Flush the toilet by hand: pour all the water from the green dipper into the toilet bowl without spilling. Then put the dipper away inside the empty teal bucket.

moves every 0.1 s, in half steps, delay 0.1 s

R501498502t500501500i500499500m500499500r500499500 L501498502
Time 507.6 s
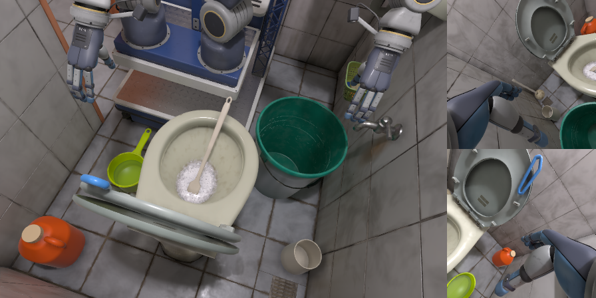C561 R448621353500600500471500404081t513490603i518589604m503590605r489590602e453540452 L586616350500600500529500596080t513510603i518411604m503411605r489410602e534542417

R500506500500502500500t500512501i500488501m500488500r500488500
R501516498501504498500t500511501i500486501
R486532496505512494500t500514500i500487500m500488500r500489500
R465548494510522491500t500512500i500489500m500488500r500489500
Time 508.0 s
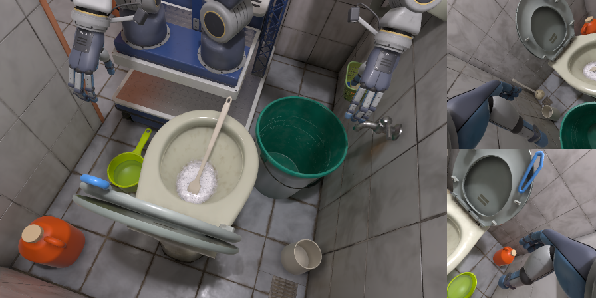C561 R447625353502600502467502405062t513502604i518575605m503578605r490578602e453540449 L586616350500600500529500596080t513510603i518411604m503411605r489410602e534542417

R447564497513532488500t500502500i500499500m500499500r500493500
R435572500514538485500t500511500i500493500m500496500r500492500
R433576505514542485500t500505500i500496500m500495500
R436578508513542486500t500504500m500495500
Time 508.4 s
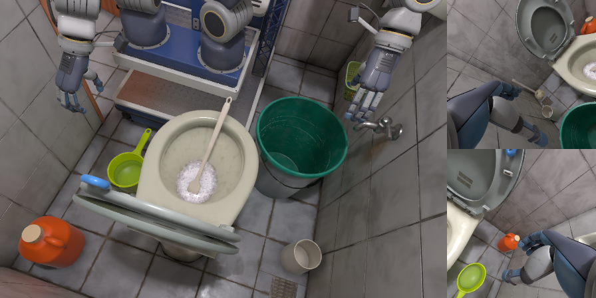C561 R435640353514599510445516418045t513512605i518568605m503571605r490568602e450541435 L586616350500600500529500596080t513510603i518411604m503411605r489410602e534542417

R441580511511544486500t500501500m500499500
R448584513511544486500t501513498i500492499m500497499
R453586516509544487500t500499500i500500499m500498500
R455588517509544487500t500497500i500502500
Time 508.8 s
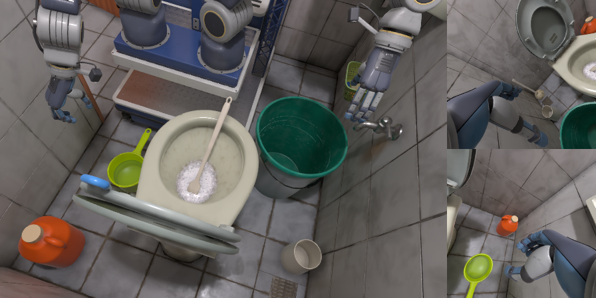C561 R425656355526596512426527438035t513518604i518563605m503568605r490567602e446544423 L586616350500600500529500596080t513510603i518411604m503411605r489410602e534542417

R458590519507544488500
R463594521505546488500
R467600522503546489500
R469606524501546489500
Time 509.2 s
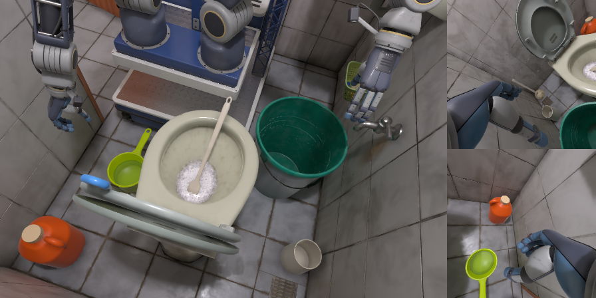C561 R416679359539592504412538471042t513512604i518567605m503567605r490567602e439554401 L586616350500600500529500596080t513510603i518411604m503411605r489410602e534542417

R472612525502544491500
R479616527500544492500
R483620526498542492500
R486620525498538494500
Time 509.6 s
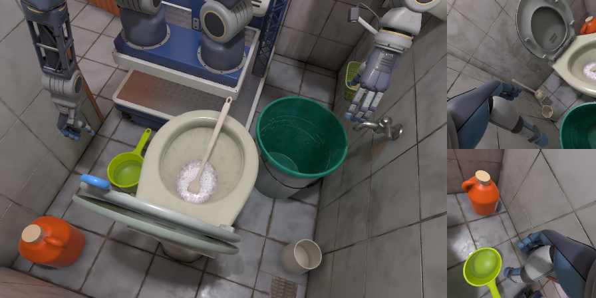C561 R411704364544589490410545500042t513512604i518567605m503567605r490567602e432572382 L586616350500600500529500596080t513510603i518411604m503411605r489410602e534542417

R490622524498532494500
R494622523499528496500
R498620521497522497500
R501618518498518499500e481622458
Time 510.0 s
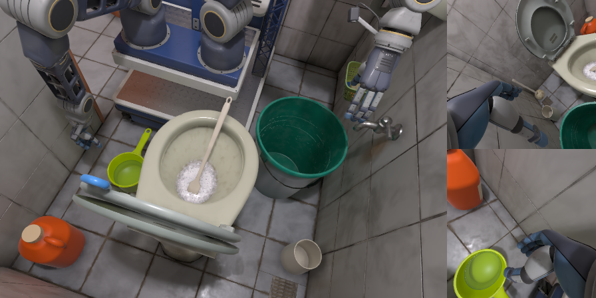C561 R410730368544587480414548518042t513512604i518567605m503567605r490567602e424597370 L586616350500600500529500596080t513510603i518411604m503411605r489410602e534542417

R505606515498512499500e490612467
R506586513499508498500
R505562509
R501540504
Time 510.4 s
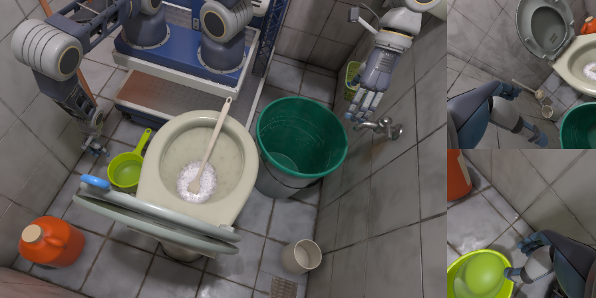C561 R411749371544587476416549524042t513512604i518567605m503567605r490567602e421617365 L586616350500600500529500596080t513510603i518411604m503411605r489410602e534542417

R501520502
hold
hold
hold
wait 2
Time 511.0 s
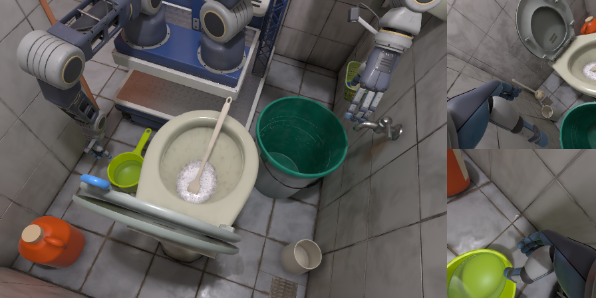C561 R411752371544587476416549524042t513512604i518567605m503567605r490567602e421620364 L586616350500600500529500596080t513510603i518411604m503411605r489410602e534542417

R500496500
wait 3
R502500499
R504502501
R506510500
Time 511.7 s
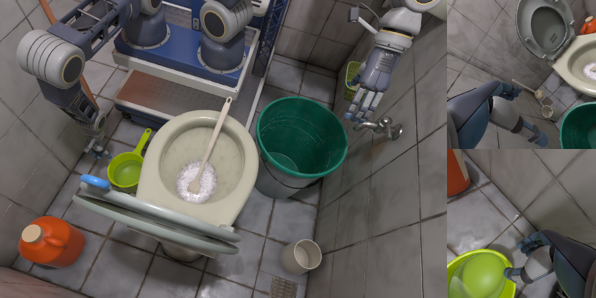C561 R411752371544587476416549524042t513512604i518567605m503567605r490567602e422620364 L586616350500600500529500596080t513510603i518411604m503411605r489410602e534542417

R508520498
R512532497
R513544496
R513554496
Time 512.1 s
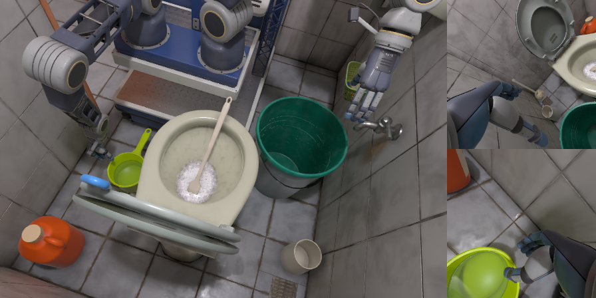C561 R413757371544587477416549524042t513512604i518567605m503567605r490567602e423627363 L586616350500600500529500596080t513510603i518411604m503411605r489410602e534542417

R513560494
R511556495
R509546495
R506526498
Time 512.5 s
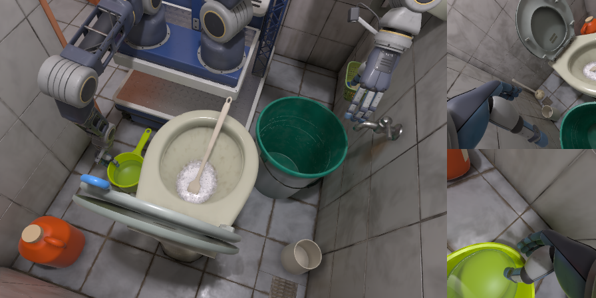C561 R416770369544587476416549524042t513512604i518567605m503567605r490567602e425638363 L586616350500600500529500596080t513510603i518411604m503411605r489410602e534542417

R502508499
hold
hold
Rt500505500i500495500m500495500r500495500
hold
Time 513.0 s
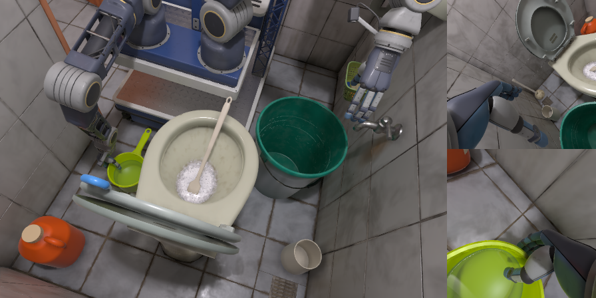C561 R416772369544587476416549524042t513512604i518567605m503567605r490567602e426640363 L586616350500600500529500596080t513510603i518411604m503411605r489410602e534542417

Rt500505500i500495500m500495500r500495500
Rt500504500i500495500m500495500r500494500
Rt500504500i500495500m500495500r500494500
Rt500504500i500495500m500495500r500494500
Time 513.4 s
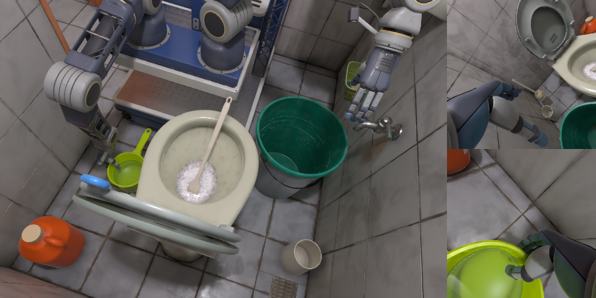C561 R416772369544587476416549524031t513517604i518561605m503561605r490561602e426640363 L586616350500600500529500596080t513510603i518411604m503411605r489410602e534542417

Rt500504500i500495500m500495500r500494500
Rt500504500i500495500m500495500r500494500
Rt500504500i500495500m500494500r500494500
Rt500504500i500495500m500494500r500494500
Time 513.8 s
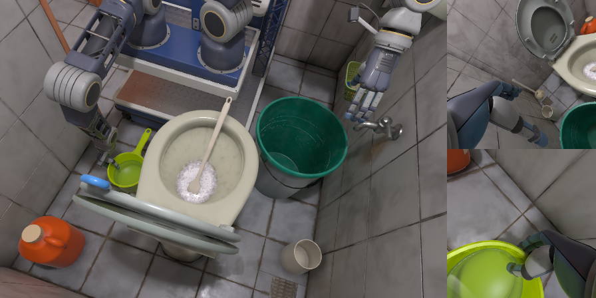C561 R416772369544587476416549524019t513522604i518554605m503554606r490552603e426640363 L586616350500600500529500596080t513510603i518411604m503411605r489410602e534542417

Rt500504500i500495500m500494500r500494500
Rt500505500i500495500m500494500r500494500
Rt500505500i500494500m500494500r500494499
Rt499505500i500494500m500494500
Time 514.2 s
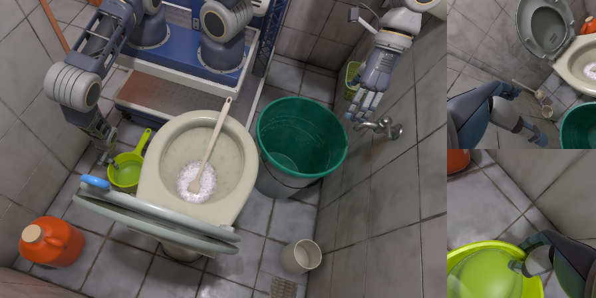C561 R416772369544587476416549524008t513527605i518548606m503547606r489545603e426640363 L586616350500600500529500596080t513510603i518411604m503411605r489410602e534542417

Rt499505500i500496500m500499499r500498500
Rt500507498i500495498m500497498r500496500
Rt502519492i499489494m500493496r500497500
Rt504527486i498483491m501490495
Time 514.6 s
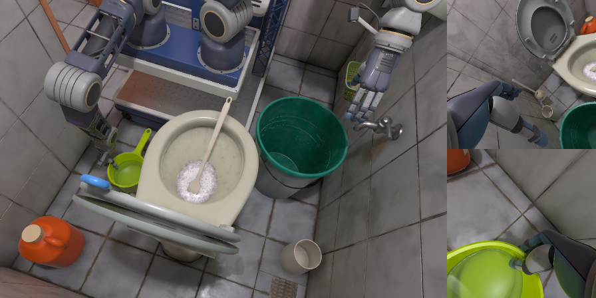C561 R416772369543587476416549524003t513531604i518546606m503546606r489541602e426640363 L586616350500600500529500596080t513510603i518411604m503411605r489410602e534542417

Rt502519491i499486493r501495498
Rt502520491i498485493m501490495
R500498500498500499500t502520490
R500494500t502521490r501496498
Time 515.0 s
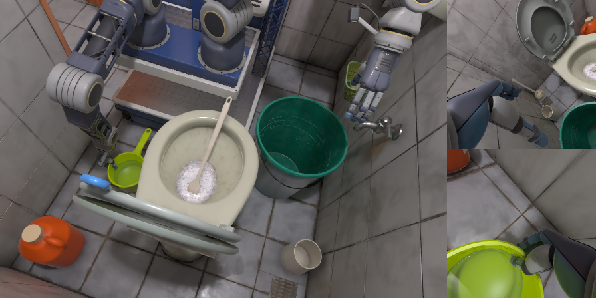C561 R416772369543587477415548524000t514533603i520544605m504545606r489540602e427640362 L586616350500600500529500596080t513510603i518411604m503411605r489410602e534542417

R500492500t503522489r501495498
R500486500t503525487i498483491m501489494r501495497
R500478500t503526486i498482490m501488493
R499470498r501496498e496474499
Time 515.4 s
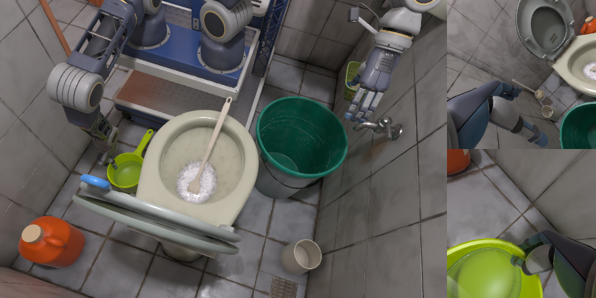C561 R416771369542587477415547524000t513534603i517545605m503545606r489539602e428638362 L586616350500600500529500596080t513510603i518411604m503411605r489410602e534542417

R498464501e494470500
R499464502e488466501
R498466501e484470503
R499472498e485476505 Le500498500
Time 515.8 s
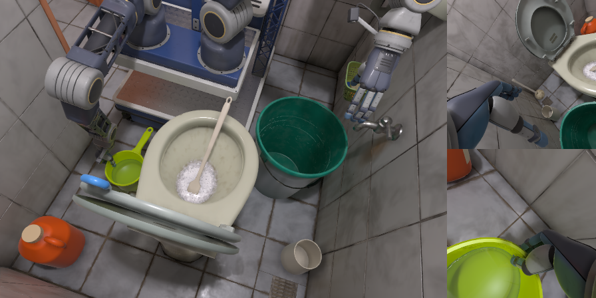C561 R416765369542587476415547524000t513533603i517544605m505545606r489539602e429632361 L586616350500600500529500596080t513510603i518411604m503411605r489410602e534542417

R500480500e485482505
R500486500498500494500e485488505
Re485498505
Re485498505
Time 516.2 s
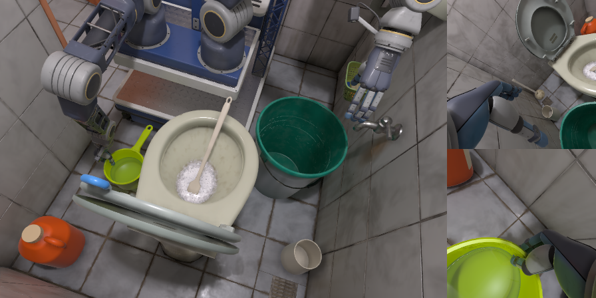C561 R416762369543587476415548524000t513534603i517544605m505545606r489538602e429630361 L586616350500600500529500596080t513510603i518411604m503411605r489410602e534542417

Re485498505
Re485498505
Re485496505
Re485498505
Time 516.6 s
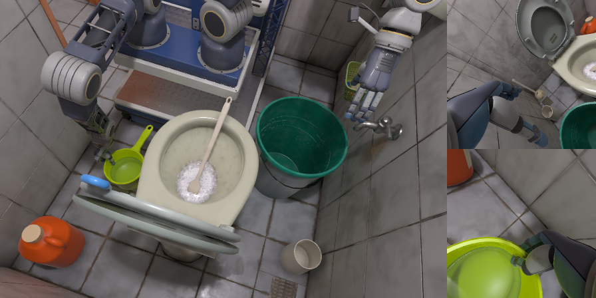C561 R416762369543587476416548523000t513534603i517544605m505545606r489538602e429630361 L586616350500600500529500596080t513510603i518411604m503411605r489410602e534542417

Re485496505
R498490501e485492505
R496484501e481484506
R491470498e481468506
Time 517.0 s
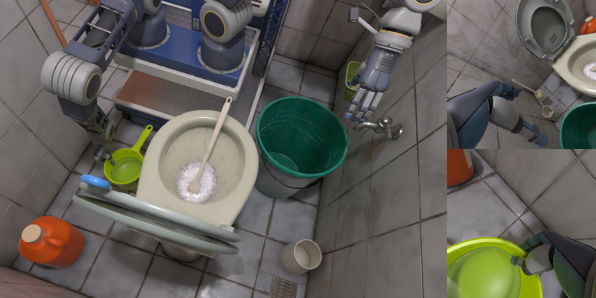C561 R416761369543587476416548523000t513534603i517544605m505545606r489538602e428629361 L586616350500600500529500596080t513510603i518411604m503411605r489410602e534542417

R487456498499496498500e481456508
R482438495499492498500e478436511
R479422494499486498500e479422514
R476404488499480498500t503525487i499482491m500487492e476408524
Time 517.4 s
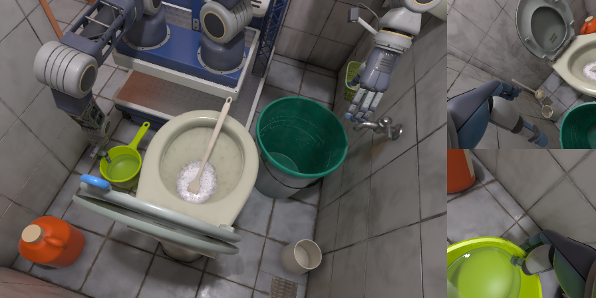C561 R413752368543587478414548520000t513534603i517544605m505545606r489538602e427617363 L586616350500600500529500596080t513510603i518411604m503411605r489410602e534542417

R475396485499474498500e474398533
R476392482499468498500e476394540
R479392479499464498500m503490495e480396545
R486398479499464498500e479404550
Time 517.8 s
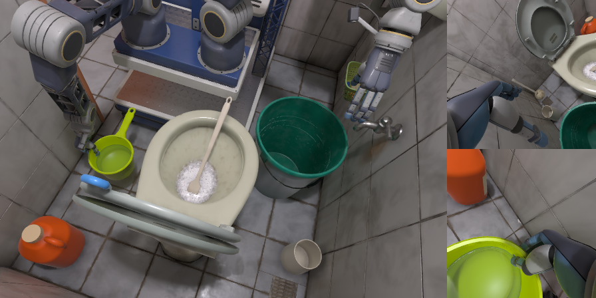C561 R408731365546588488411546502000t513534603i517545605m501543604r489538602e426596369 L586616350500600500529500596080t513510603i518411604m503411605r489410602e534542417

R491406478499464498500e476412555
R498412478499462498500m501488494e475422557
R502416479499462496500e470428563
R508422477499462496500e469436563
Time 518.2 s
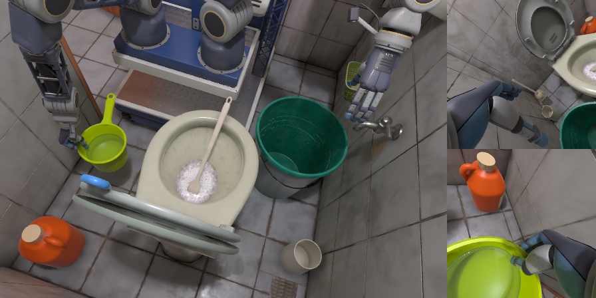C561 R406712361546589501414545478000t513534603i518545605m503544605r489538601e425579379 L586616350500600500529500596080t513510603i518411604m503411605r489410602e534542417

R510426476499462498500e469444563
R516428477499460498500e465448566 Le500502500
R522424477499456498500e570456519
R531414476501448498500e652468491
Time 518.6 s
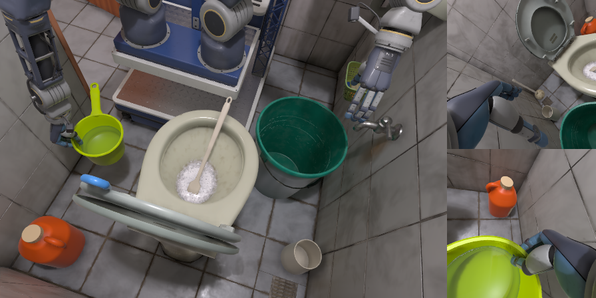C561 R408701356546589509420545461000t513534603i517545605m501543605r489538601e425570386 L586616350500600500529500596080t513510603i518411604m503411605r489410602e534542417

R540412480505448496500e654468490
R537426479503456497500e592474508
R534440482501460498500e506462540
R538446480501462498500e464458554
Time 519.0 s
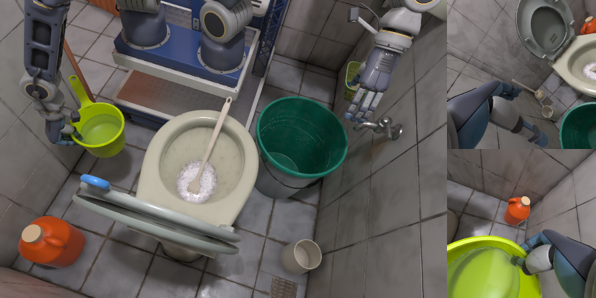C561 R415685352539589525438545436000t513534603i517545605m501543605r489537601e444563389 L586616350500600500529500596080t513510603i518411604m503411605r489410602e534542417

R538446480501462498500e459462554 L501498502
R543450483501462498500e473472541
R545452485501464498500e466480541
R546458486501466498500
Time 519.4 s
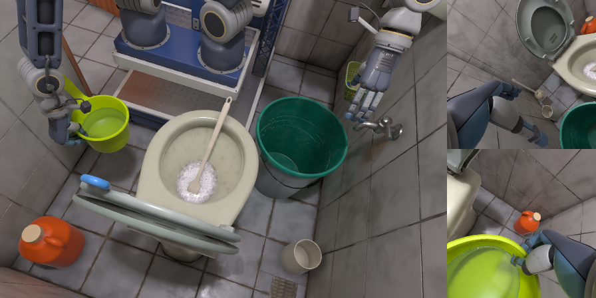C561 R424675348531589534458545421000t513534603i517545605m501543605r489537601e436556399 L586616350500600500528500596080t513510603i518411604m503411605r489410602e534542417

R542462488504474499500t502524487i499481490m503490493
R541468490504476499500
R529474493501480498500 L501498502
R520480496501486498500
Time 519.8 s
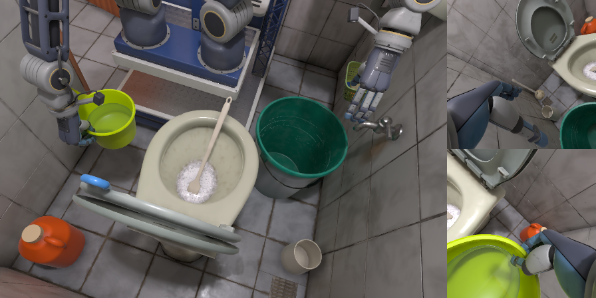C561 R432669346523589540475545414000t514533603i517545605m505544605r490537601e440554402 L586616350500600500529500596080t513510603i518411604m503411605r489410602e534542417

R514486498504490499500
R508490500504494499500
Ri499483491m499488494
R500494500504500499500
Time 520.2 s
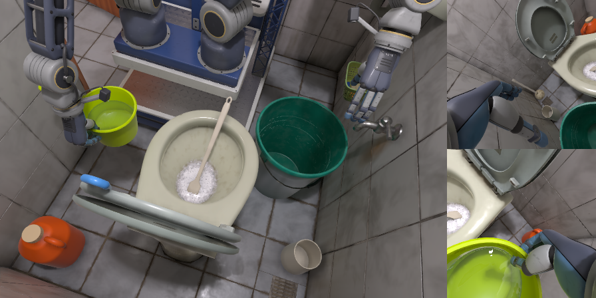C561 R435667346521589541481545413000t513533603i517544605m505544605r490537601e441553402 L586616350500600500529500596080t513510603i518411604m503411605r489410602e534542417

hold
R498496501504500501500
hold
R500494500
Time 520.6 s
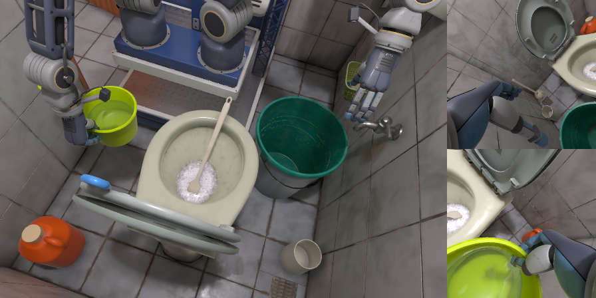C561 R435667346520589542481545413000t513533603i518544605m504544605r489537601e442553402 L586616350500600500529500596080t513510603i518411604m503411605r489410602e534542417

R500494500504500499500
R500494500
hold
hold
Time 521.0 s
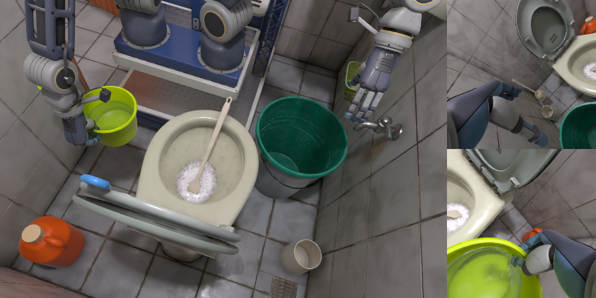C561 R435667346520589542481545413000t513533603i518544605m504544605r489537601e442553402 L586616350500600500529500596080t513510603i518411604m503411605r489410602e534542417

hold
hold
R501496502
hold
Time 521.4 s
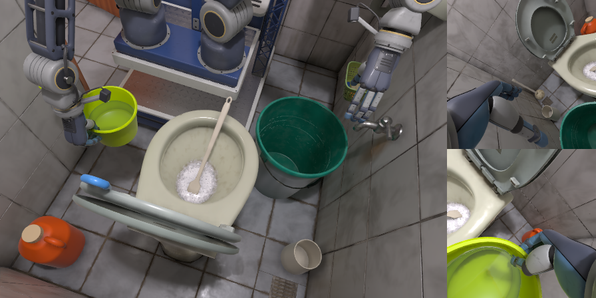C561 R435667346520589542481545413000t513533603i518544605m504544605r489537601e442553402 L586616350500600500529500596080t513510603i518411604m503411605r489410602e534542417

hold
hold
R504492499504498499500
R508488500504494499500e516500499
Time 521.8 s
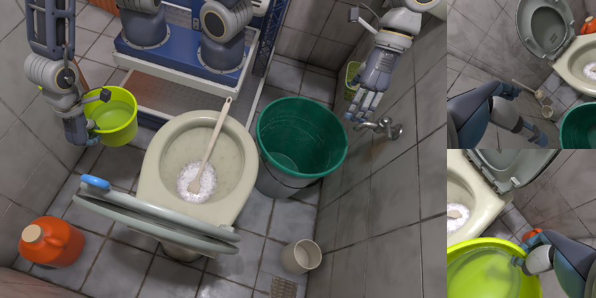C561 R435667346520589542481546413000t513533603i518544605m504544605r489537601e443553402 L586616350500600500529500596080t513510603i518411604m503411605r489410602e534542417

R518482497504488499500e523498501
R530478495504482499500e528496502
R542474494504476499500e532494503
R553470495504472499500e539494505
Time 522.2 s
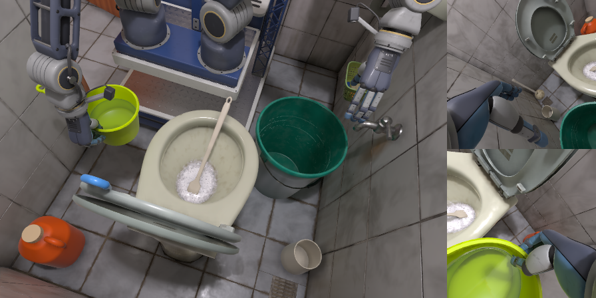C561 R440664345515588544490546412000t513533603i518544605m504544605r489537601e448553402 L586616350500600500529500596080t513510603i518411604m503411605r489410602e534542417

R562468492502466499500e544494508
R569466492502462499500e546496509
R574468495504462499500e546496509
R576470496504462499500e546498507
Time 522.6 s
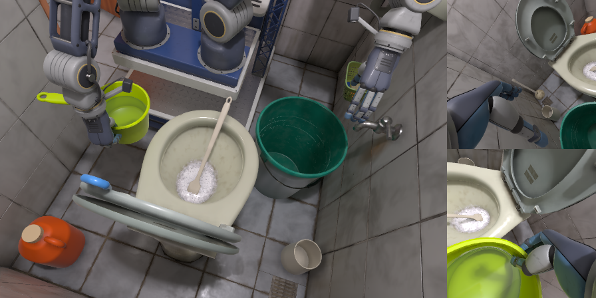C561 R453658343504589546512546412000t513533603i518544605m504544605r489537601e457551404 L586616350500600500529500596080t513510603i518411604m503411605r489410602e534542417

R579472498504462499500e548500507
R581474499504462499500e550502508
R584478501504462501500t503525488r501497498e550504508
R585480500502462501500e552508508
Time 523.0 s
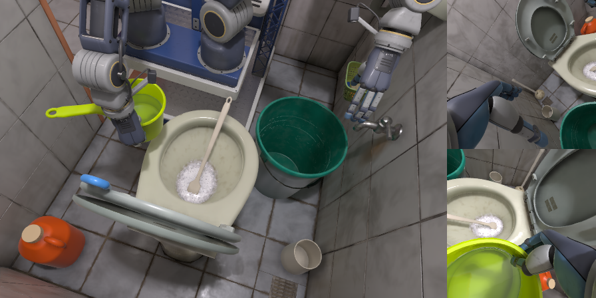C561 R467654343493588546534546418000t513533603i518544605m504544605r489537601e465552406 L586616350500600500529500596080t513510603i518411604m503411605r489410602e534542417

R588482501502462499500e559510508
R588482503504462499500e560512507
R593486504504462501500e554514505
R595488503502462501500e542514502
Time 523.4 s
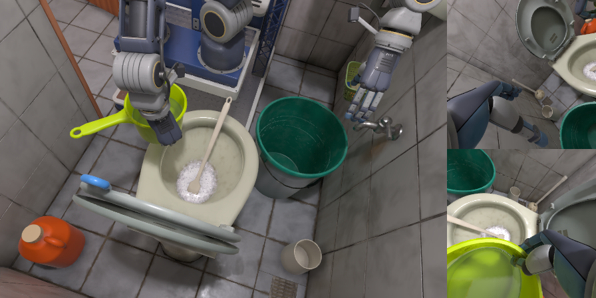C561 R488651343479589542558545433000t513533603i518544605m504544605r490537601e479554407 L586616350500600500529500596080t513510603i518411604m503411605r489410602e534542417

R599492504502462501500e537516498
R601494504502462501500e548522499
R606498504502462501500e558530498
R609500503502464501500
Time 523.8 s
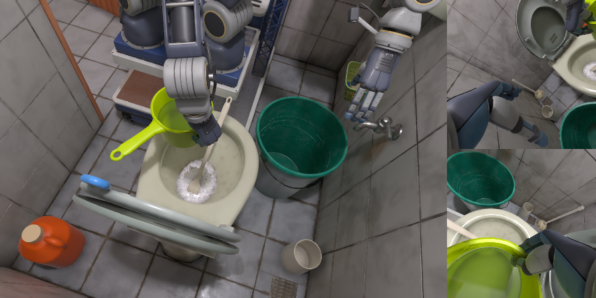C561 R509650343468589534575545452000t513533603i518544605m504544605r490537601e489559407 L586616350500600500529500596080t513510603i518411604m503411605r489410602e534542417

R611504503502466501500e565542495
R609506501501466502500e565546493
R608510498501470502500e559554489
R602512493501474502500e556560484
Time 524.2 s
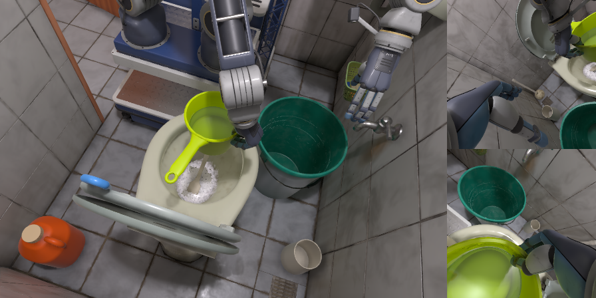C561 R532652343461589524585545472000t513533603i518544605m504544605r490537601e501568405 L586616350500600500529500596080t513510603i518411604m503411605r489410602e534542417

R593514491501480504500e546562480
R578512490501486504500e534558475
R561510488501492502500e527552478
R547506488501494502500e520544482
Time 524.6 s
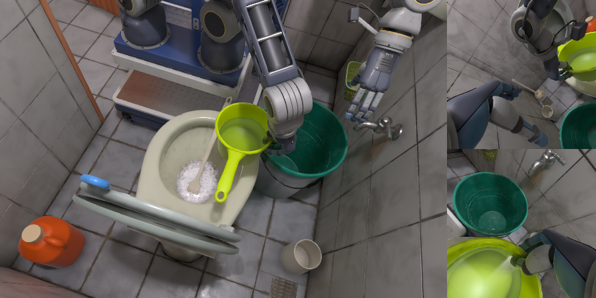C561 R551656341458589519588545484000t513533603i518544605m504544605r490537601e510580400 L586616350500600500529500596080t513510603i518411604m503411605r489410602e534542417

R531504491e513534488
R517500495e508522493
R508496498e504512499
Re502506499
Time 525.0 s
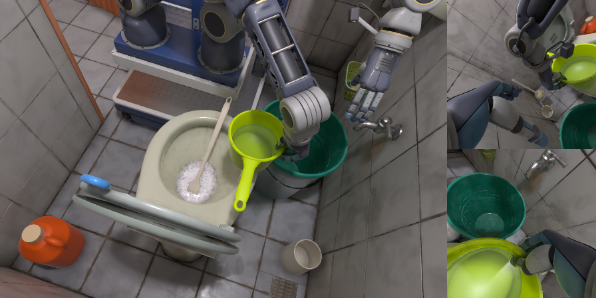C561 R557658339458589518588545486000t513533603i518544605m504544605r490537601e512585398 L586616350500600500529500596080t513510603i518411604m503411605r489410602e534542417

R498494501499500504500
hold
R501494502t504525487i498482490r501496498
R501492502
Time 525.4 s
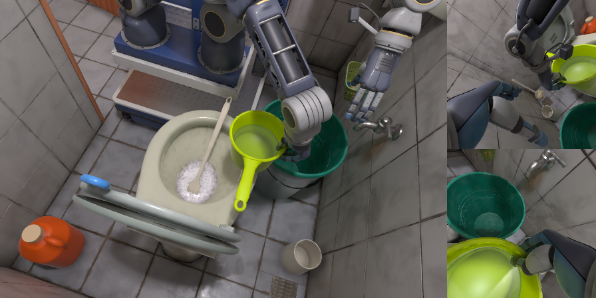C561 R557658339458589518588545485000t513533603i518544605m504544605r490537601e512585398 L586616350500600500529500596080t513510603i518411604m503411605r489410602e534542417

R501488502498500501500
R501480502496500495500r501498499
R500474500497500488500
R500468500495500483500
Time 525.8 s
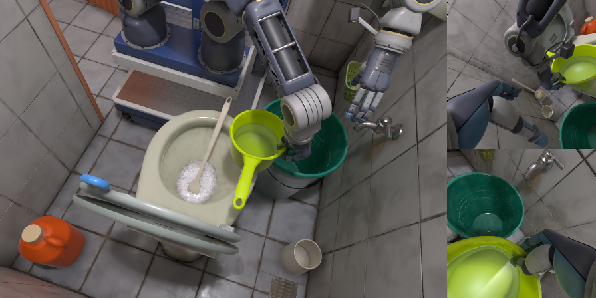C561 R557656339461591516590541485000t514533603i518544605m504544605r490537601e510581399 L586616350500600500529500596080t513510603i518411604m503411605r489410602e534542417

R498466501494500479500e478462517
R497460503492502473500e470452519
R494458502491502469500e456448515
R490458501490500465500e445446510
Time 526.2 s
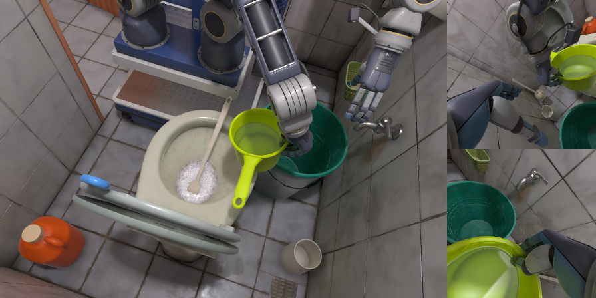C561 R557650338480597511596522482000t514533603i518544605m504544605r490537601e503571402 L586616350500600500529500596080t513510603i518411604m503411605r489410602e534542417

R484460503489500462500e440450507
R480464504489502462500e434454503
R479468506489502462500e435462498
R479472506489500462500e438470495
